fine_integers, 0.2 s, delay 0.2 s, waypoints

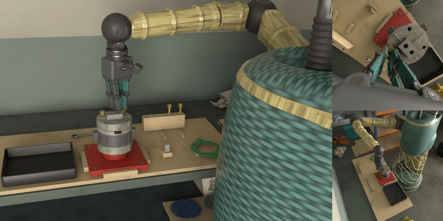R 675 -45 180, 0 0 -100, 0 100 0, 13. Base. Camera -247 658 642, 66 -65 -38, -69 -72 3
67544,-4463,18004,-40,31410,-72,1275,0,0,0

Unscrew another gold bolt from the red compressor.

67121,-5784,17948,9720,29902,45,1918,33,4,-3
